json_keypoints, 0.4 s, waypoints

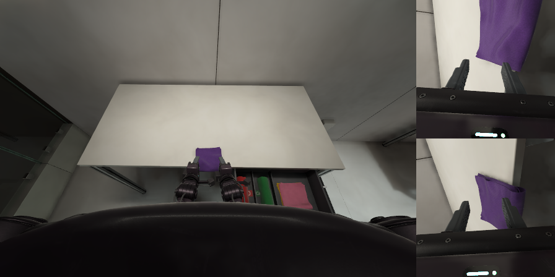R 397 -65 949, 81 12 -57, -58 0 -82, 53. L 399 55 951, 81 -12 -58, -58 0 -81, 53. Base. Head 0 58. Camera 121 0 1641, 53 0 -85, 0 -100 0
{"right": {"points": [299.4, -79.2, 1017.9, 417.5, -65.0, 978.5, 375.5, -65.3, 919.3]}, "left": {"points": [301.6, 69.2, 1020.3, 377.5, 54.5, 921.6, 419.7, 54.6, 980.7]}, "base": [0.0, 0.0, 0.000], "head": [0.000, 1.013]}

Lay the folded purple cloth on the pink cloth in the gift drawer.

{"right": {"points": [272.1, -78.3, 1014.1, 390.7, -65.1, 975.8, 349.2, -65.0, 916.2]}, "left": {"points": [275.0, 68.7, 1017.7, 350.9, 54.0, 919.0, 393.0, 54.1, 978.1]}, "base": [0.1, 0.1, 0.000], "head": [0.000, 1.012]}
